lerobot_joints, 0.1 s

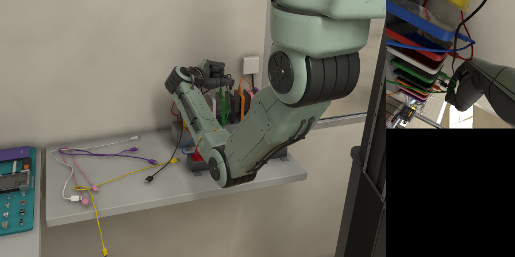R joints 68 31 81 -66 -65 -24, 125 -713 1055, -93 -29 -21, 30 -95 -2, 0, tips 23 48 130, 26 62 132, 8 54 75, -14 52 67. Torso joints 645. Camera 285 672 1612, -2 -88 -47, -100 2 -1
{"j1.pos": 67.7, "j2.pos": 31.3, "j3.pos": 80.7, "j4.pos": -66.1, "j5.pos": -65.0, "j6.pos": -23.9, "grip.pos": 0, "thumb_x.pos": 22.9, "thumb_y.pos": 47.9, "thumb_z.pos": 129.8, "index_x.pos": 25.6, "index_y.pos": 62.3, "index_z.pos": 131.5, "middle_x.pos": 8.4, "middle_y.pos": 53.8, "middle_z.pos": 75.2, "ring_x.pos": -14.1, "ring_y.pos": 52.3, "ring_z.pos": 66.8, "t1.pos": 645.2}

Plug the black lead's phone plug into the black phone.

{"j1.pos": 67.8, "j2.pos": 29.9, "j3.pos": 81.5, "j4.pos": -66.0, "j5.pos": -62.6, "j6.pos": -24.5, "grip.pos": 0, "thumb_x.pos": 24.7, "thumb_y.pos": 63.2, "thumb_z.pos": 120.6, "index_x.pos": 28.1, "index_y.pos": 47.2, "index_z.pos": 121.3, "middle_x.pos": 8.3, "middle_y.pos": 53.7, "middle_z.pos": 75.2, "ring_x.pos": -14.1, "ring_y.pos": 52.3, "ring_z.pos": 66.9, "t1.pos": 645.2}
